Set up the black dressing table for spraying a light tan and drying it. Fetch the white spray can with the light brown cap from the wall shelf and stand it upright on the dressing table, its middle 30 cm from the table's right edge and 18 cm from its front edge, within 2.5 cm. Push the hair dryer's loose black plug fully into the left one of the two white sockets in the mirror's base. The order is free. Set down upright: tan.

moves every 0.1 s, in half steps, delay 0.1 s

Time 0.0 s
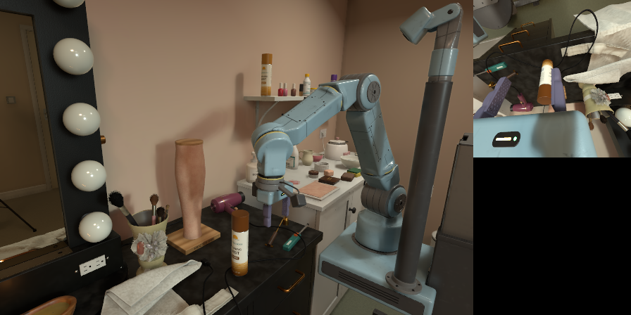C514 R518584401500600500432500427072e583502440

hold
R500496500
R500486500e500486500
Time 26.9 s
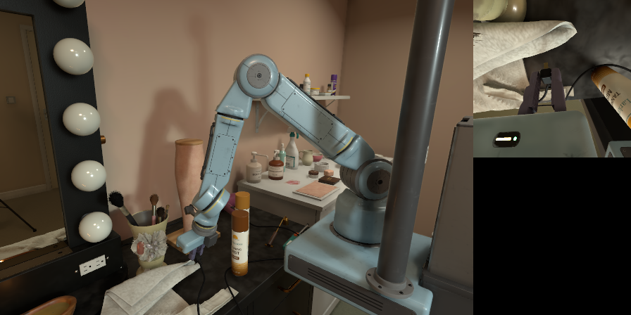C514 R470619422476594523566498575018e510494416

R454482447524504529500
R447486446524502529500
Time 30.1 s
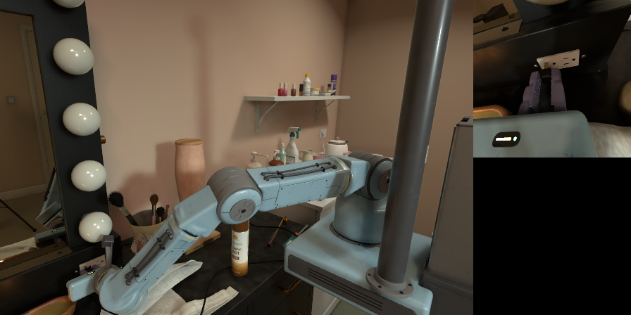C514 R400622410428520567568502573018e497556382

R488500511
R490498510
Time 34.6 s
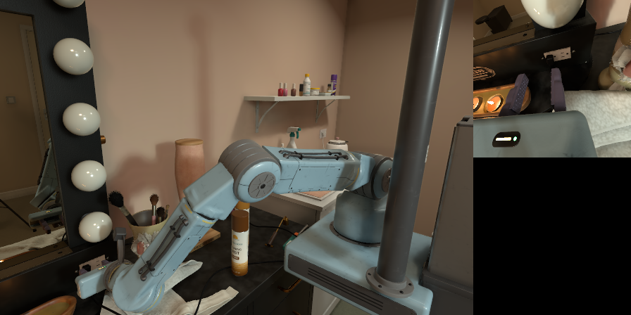C514 R413611400429520567569502573040e504540371

hold
hold
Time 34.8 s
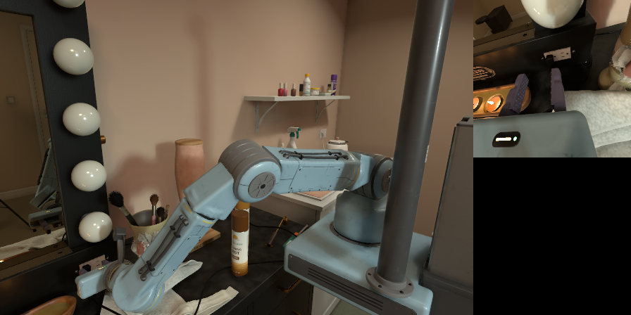C514 R413611400429520567569502573040e504540371

hold
hold
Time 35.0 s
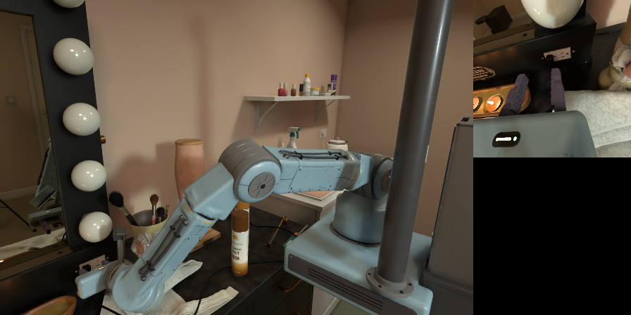C514 R413611400429520567569502573040e504540371

hold
hold
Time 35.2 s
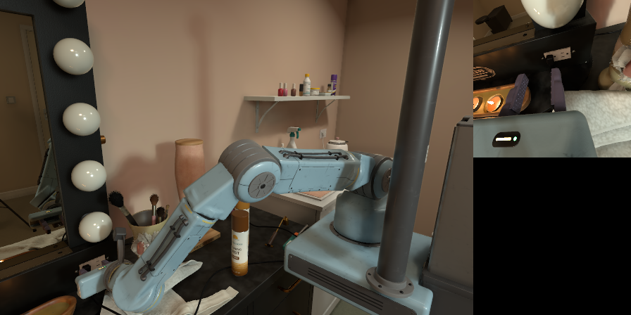C514 R413611400429520567569502573040e504540371

done
